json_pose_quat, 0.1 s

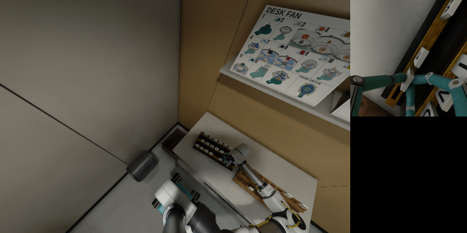R 504 -126 63, -3 0 -100, 99 15 -3, 4, tips 0 -9 198, 4 7 197, -4 7 198. Base. Camera 35 40 1127, 41 38 -83, 67 -74 0
{"arm": {"position": [0.504, -0.126, 0.063], "rotation": [0.009, -0.650, -0.759, 0.011], "gripper": 0.004, "thumb": [0.000, -0.009, 0.198], "index": [0.004, 0.007, 0.197], "middle": [-0.004, 0.007, 0.198]}, "base": [0.000, 0.000, 0.000]}

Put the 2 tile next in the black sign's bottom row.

{"arm": {"position": [0.505, -0.126, 0.058], "rotation": [0.009, -0.650, -0.760, 0.010], "gripper": 0.025, "thumb": [0.000, 0.014, 0.188], "index": [-0.019, -0.011, 0.184], "middle": [0.019, -0.010, 0.184]}}
